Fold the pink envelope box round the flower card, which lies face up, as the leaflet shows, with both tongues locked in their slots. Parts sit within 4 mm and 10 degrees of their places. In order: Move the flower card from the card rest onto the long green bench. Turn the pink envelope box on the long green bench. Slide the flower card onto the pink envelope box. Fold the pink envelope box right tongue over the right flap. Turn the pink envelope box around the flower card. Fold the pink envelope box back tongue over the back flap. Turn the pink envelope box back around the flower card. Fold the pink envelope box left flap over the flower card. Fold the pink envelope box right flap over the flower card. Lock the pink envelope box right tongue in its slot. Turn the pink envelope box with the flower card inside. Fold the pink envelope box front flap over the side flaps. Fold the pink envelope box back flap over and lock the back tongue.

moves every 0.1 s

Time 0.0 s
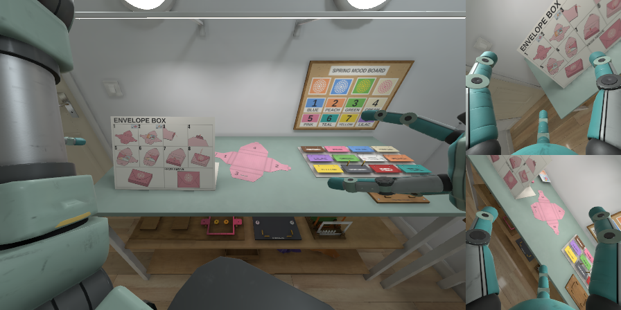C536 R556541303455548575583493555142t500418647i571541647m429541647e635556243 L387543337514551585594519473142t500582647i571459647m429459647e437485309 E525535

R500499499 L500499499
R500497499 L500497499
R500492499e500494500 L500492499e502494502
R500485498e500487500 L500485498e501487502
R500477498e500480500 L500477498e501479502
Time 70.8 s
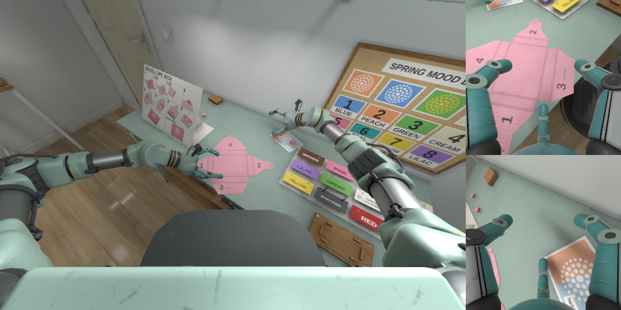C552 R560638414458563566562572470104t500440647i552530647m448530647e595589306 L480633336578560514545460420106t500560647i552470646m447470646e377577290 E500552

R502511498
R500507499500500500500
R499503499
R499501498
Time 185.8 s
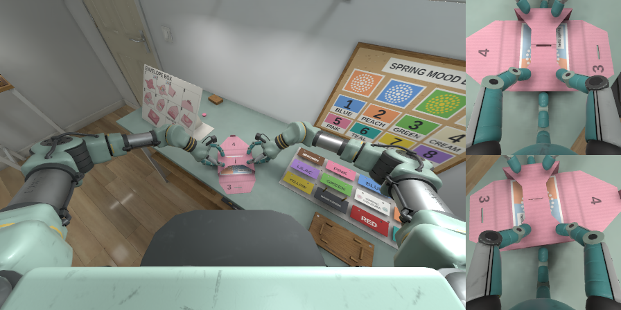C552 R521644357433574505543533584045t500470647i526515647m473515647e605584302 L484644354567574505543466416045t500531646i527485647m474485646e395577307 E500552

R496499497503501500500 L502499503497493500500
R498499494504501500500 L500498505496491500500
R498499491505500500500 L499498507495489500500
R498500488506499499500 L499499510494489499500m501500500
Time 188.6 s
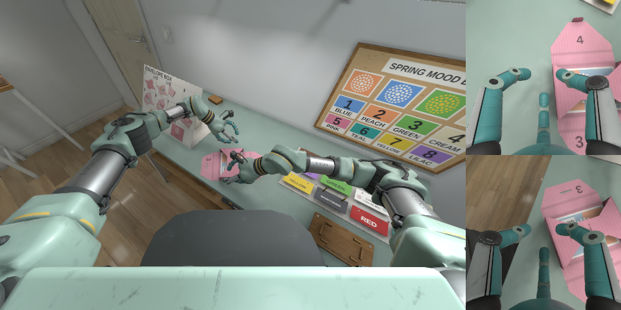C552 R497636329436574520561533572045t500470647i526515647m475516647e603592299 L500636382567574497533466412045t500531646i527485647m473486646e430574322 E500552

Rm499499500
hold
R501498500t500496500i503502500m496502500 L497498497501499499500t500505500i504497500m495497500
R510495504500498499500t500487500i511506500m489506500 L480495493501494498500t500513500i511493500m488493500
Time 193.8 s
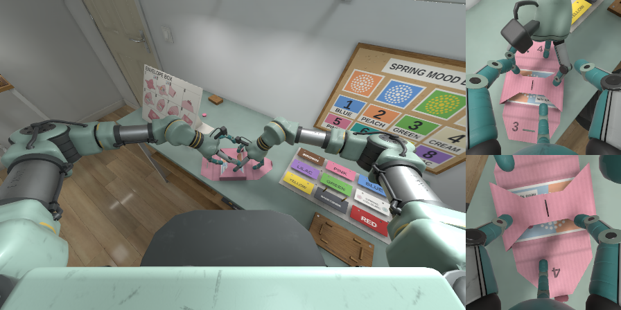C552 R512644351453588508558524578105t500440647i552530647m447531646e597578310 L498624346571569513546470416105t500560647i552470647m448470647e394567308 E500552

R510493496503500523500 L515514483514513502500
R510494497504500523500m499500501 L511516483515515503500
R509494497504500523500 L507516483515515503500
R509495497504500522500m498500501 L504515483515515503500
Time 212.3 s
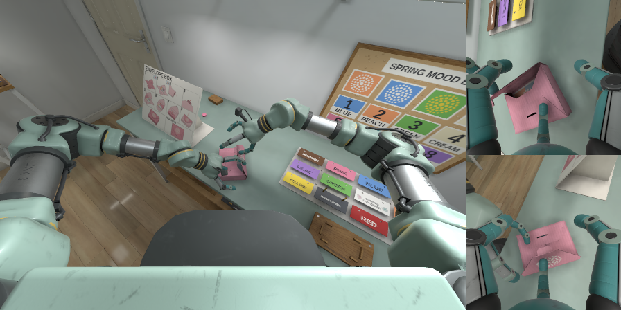C552 R497617357430570512556545569104t500440647i552530647m448530647e599576310 L500636332570570513496523403105t500560647i552470647m448470647e397564311 E500552

R469520505493507502500
R477521505494506502500 Lm496500499
R484520504 L500499497
R489516502
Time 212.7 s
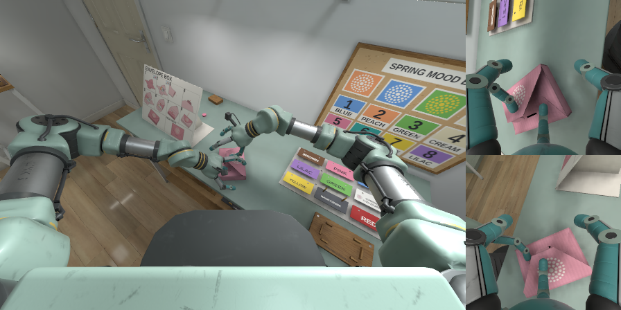C552 R488624359429569512560550562104t500440647i552530647m448530647e590582313 L500636332570570513496522403105t500560647i552470647m447469647e397564311 E500552

R493512501 L499499498
R496509500
Lm498501500
hold
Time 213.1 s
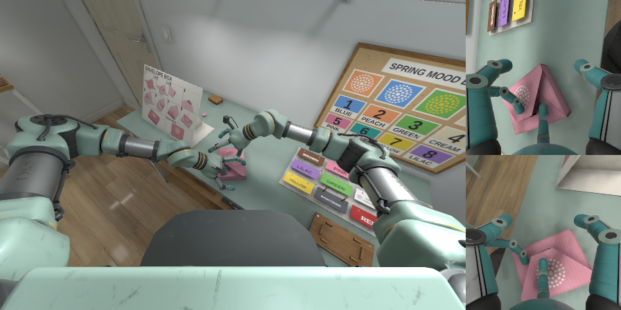C552 R487628359429569512560550563104t500440647i552530647m448530647e587584313 L500636332570570513496522403105t500560647i552470647m447469647e396564311 E500552

hold
R500499499 Lm498501500
hold
R501499499m500501500
hold
R501499499 Lm498502500
hold
Lm499502500
hold
Rm499501500
R500500499
R500501499 L499499498
R500502499
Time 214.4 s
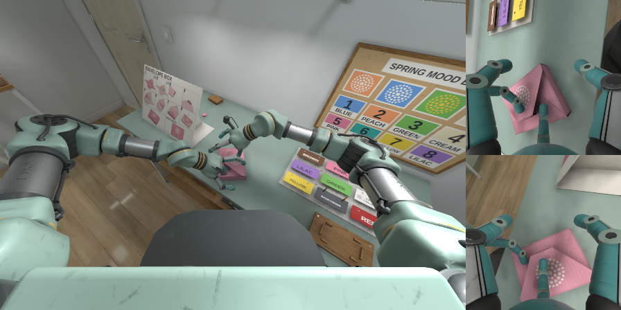C552 R487628359429569512560550563104t500440647i552530647m448530647e587585313 L500636332570570513496522403105t500560647i552470647m447470647e396564311 E500552

hold
Rm498501499 Lm499501500
hold
hold
Rm498501500 L499499498m499500499
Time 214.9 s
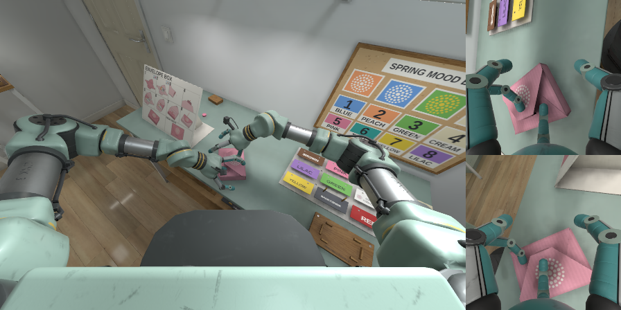C552 R487629359429569512560550563104t500440647i552530647m448530646e587585312 L499636332570570513496522403105t500560647i552470647m448470647e396563311 E500552

L498499498
hold
hold
Lm498500500
hold
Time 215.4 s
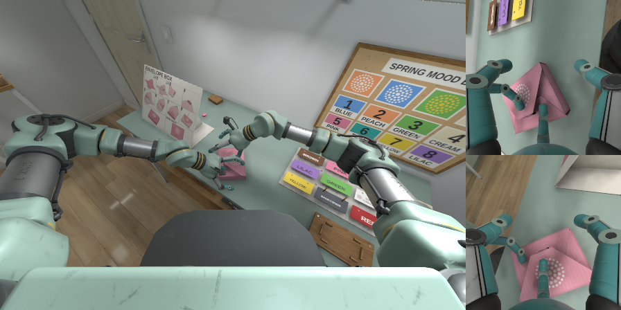C552 R487629359429569512560550563105t500440647i552530647m447531646e587585312 L499636332570570513496522403104t500560647i552470647m448470646e396563310 E500552

Lm498500501
hold
R500501498m500501501 Lm497500501
R500503498
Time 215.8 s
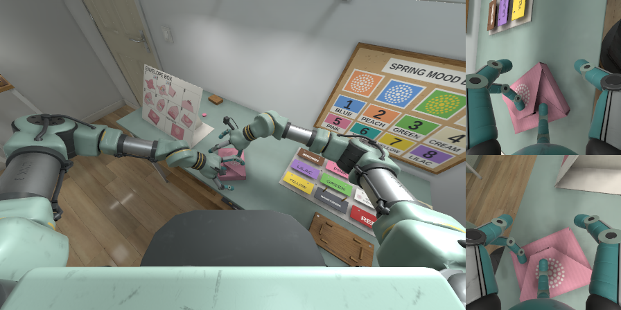C552 R487629359429569512560550563105t500440647i552530647m447531647e587585312 L499636332570570513496522403105t500560647i552470647m448470647e396563310 E500552

R500505499m500500501
R499504499
R499504499m499500500 L502500499
R499503499 Lm498500499
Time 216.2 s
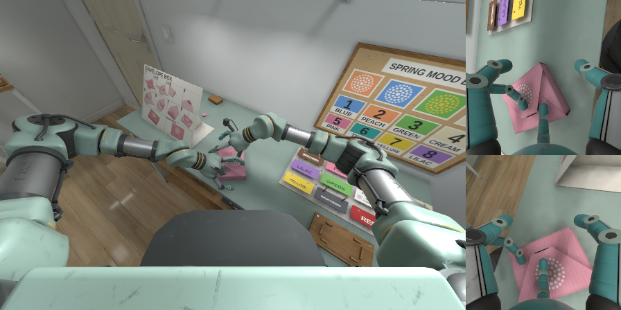C552 R487631359429569512560550563105t500440647i552530647m447530647e587586312 L499636332570570513496522403105t500560647i552470647m448470647e396563310 E500552

R500503499 L501500498
R500502499
Rm500500499 L500499498m497499500
hold
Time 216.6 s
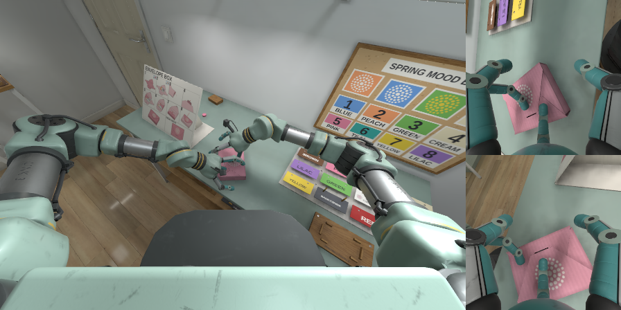C552 R487632359429569512560550563104t500440647i552530647m448530647e586587312 L499636332570570513496522403105t500560647i552470647m448470647e396563310 E500552

hold
Rm499501500
hold
R500498499 L500498499
R501492498m499502500 L500492498
R503485498 L496484498
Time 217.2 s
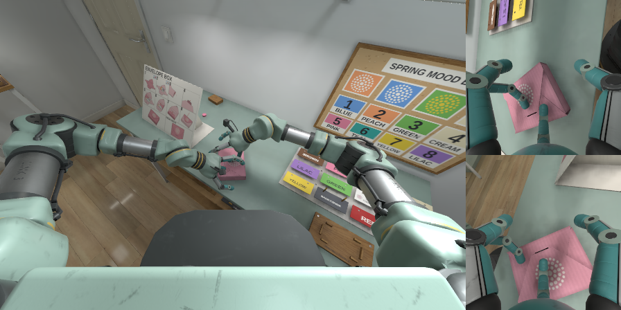C552 R487631359429569512560550563105t500440647i552530647m447531646e587586312 L498634332570570513496522403106t500560647i552470647m446470647e396563310 E500552

R514478496m500501500 L484476495m501500500
R527475494m500499500 L470473493e478462488
R538475491 L460473492498497499500m502500500
R542476490501500499500e521491493 L458473494496494499500e468469474
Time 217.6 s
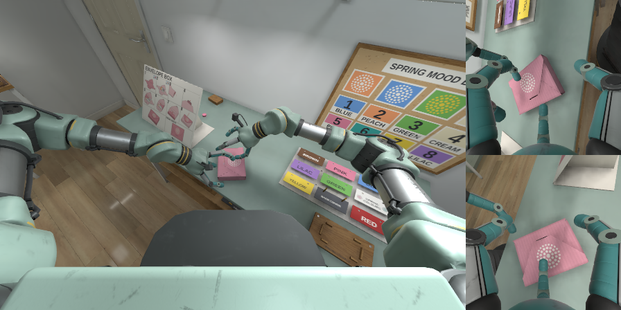C552 R497623357429569513560550563105t500440647i552530647m447530646e595582310 L487625331571570514498521402105t500560647i552470647m447469647e388552306 E500552

R544480487502501499500e537487482 L461477498494489498500e468484471
R545483485503502499500 L467481501492486497500e472492472
R547484484504503499500 L471484503491484497500
R547485483505502499500 L473484504491484497500
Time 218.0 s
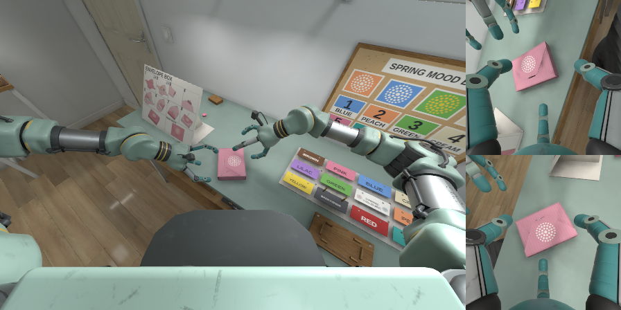C552 R514616352431570518563546563105t500440647i552530647m447530646e610577302 L474618332570569519517511402105t500560647i552470647m447469647e376547294 E500552

R548485483505502499500 L473484504491484497500
R547486482505502499500 L473484504490484497500
R547486482505503498500 L473484505490483497500
R547486482505503498500 L473485505491483498500
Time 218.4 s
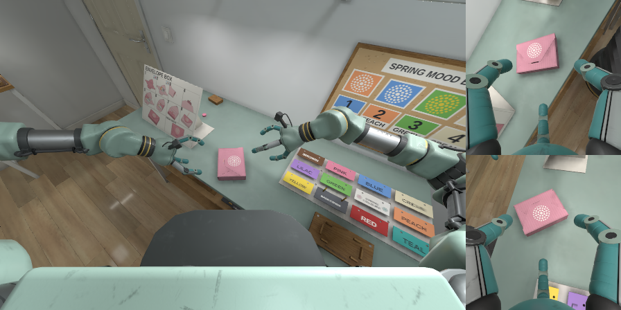C552 R532611347433570525566540564105t500440647i552530647m447530646e624572289 L463612334568569525537497407105t500560647i552470647m447469647e369545285 E500552

R547486483505503498500 L473485505491483498500
R544487484504502499500 L475485505492485497500
R530491488503501499500 L483489503494490498500
L492495501497495499500
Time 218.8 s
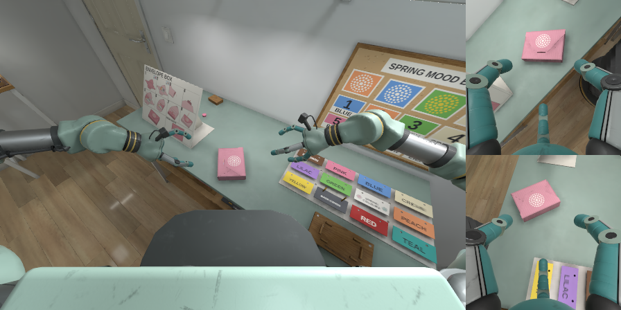C552 R546607342435569531568536564105t500440647i552530647m447530646e634567275 L455608337565569530552488416105t500560647i552470647m447469647e364544277 E500552

hold
hold
hold
hold
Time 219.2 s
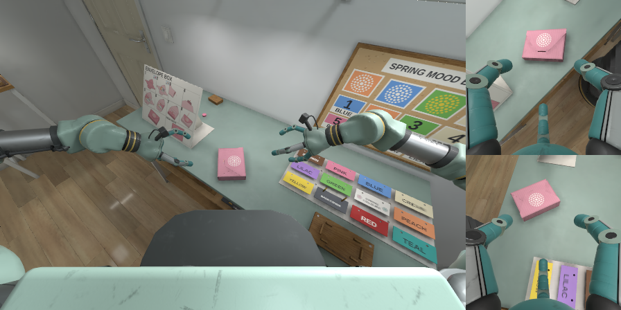C552 R546608342435569530568536564105t500440647i552530647m447530646e635566274 L455608337565570530553487416105t500560647i552470647m447469647e364544277 E500552

hold
hold
hold
hold
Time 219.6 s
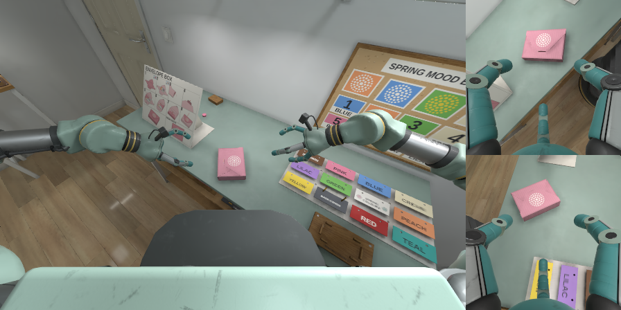C552 R546607342435569530568536564105t500440647i552530647m447530646e635566274 L455608337565570530553487416105t500560647i552470647m447469647e364544277 E500552

hold
hold
hold
hold
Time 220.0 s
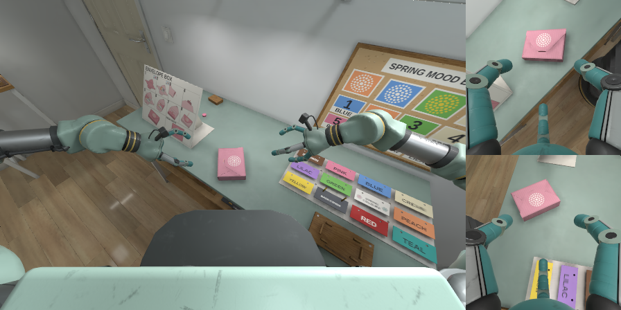C552 R546608342435569530568536564105t500440647i552530647m447530646e635566274 L455608337565570530553487416105t500560647i552470647m447469647e364544277 E500552

done
